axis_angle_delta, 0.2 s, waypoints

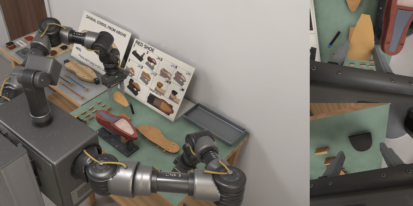R 409 -311 873, 0 30 -95, -100 0 0, 82. L 541 161 982, -3 -19 -98, -99 15 0, 56. Camera -370 -816 2063, 59 48 -65, 64 -77 1

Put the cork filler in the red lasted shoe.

right position: 0.0 0.0 0.0
left position: -3.4 -4.3 1.7; rotation: 0.35 0.93 -0.08 0.6; gripper: 4.6
